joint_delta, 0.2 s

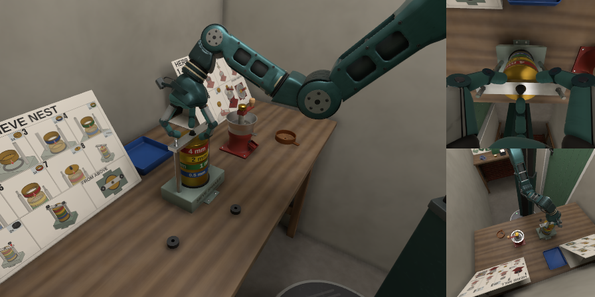R joints -51 31 85 31 -88 134, 357 426 194, 1 1 -100, 22 -97 -1, 56, tips 0 -34 139, 32 19 140, -33 19 140. Torso joints 762. Base. Camera -283 537 577, 79 -26 -55, -28 -96 3

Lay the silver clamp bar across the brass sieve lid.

R500512524500469518497t500500500i499499500m503498499 B500500500
